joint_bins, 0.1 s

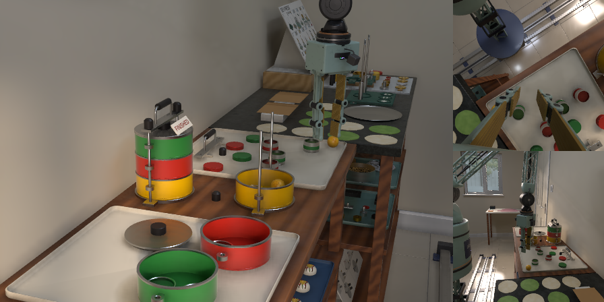R joints -1 44 141 -7 -4 48, 521 8 97, 0 1 -100, 65 76 1, 48. Torso joints 222. Camera 265 1656 573, 30 -90 -31, -95 -32 2

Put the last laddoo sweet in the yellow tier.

138 128 128 128 128 118 70 128
